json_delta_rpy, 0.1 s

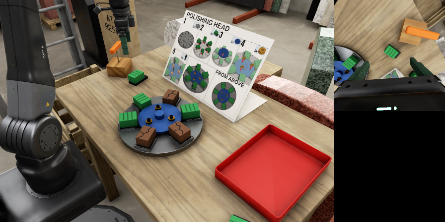R 515 244 183, 0 -1 -100, 57 82 -1, 110. Base. Camera 67 -642 631, 44 63 -64, 79 -61 -6

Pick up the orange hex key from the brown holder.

{"arm": {"position": {"x": 0.2, "y": 23.6, "z": -0.5}, "rotation": {"roll": 0.0, "pitch": -0.2, "yaw": -3.1}}}
